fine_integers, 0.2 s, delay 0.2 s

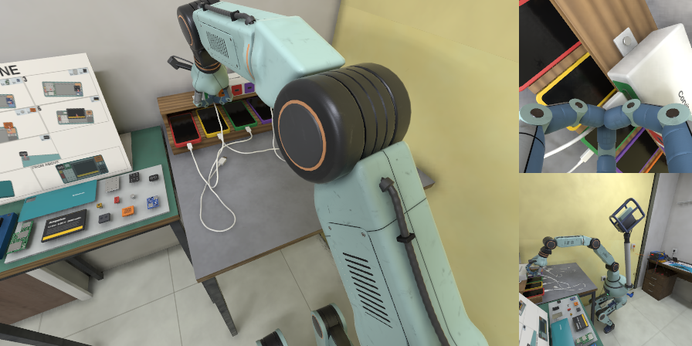R 711 73 126, 48 -6 -88, 36 -90 25, 0, tips 0 -8 133, 6 3 131, -7 5 133. Base. Head -22 47. Camera 96 180 466, 63 -26 -73, -38 -92 0
71108,7305,12596,28252,6270,6992,0,0,-809,13314,589,303,13082,-675,526,13341,0,0,0,-3912,8172

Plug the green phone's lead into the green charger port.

72565,7265,12602,27574,6067,8615,0,0,230,12561,-511,-300,12219,658,-386,12179,-22,0,1,-3911,8167
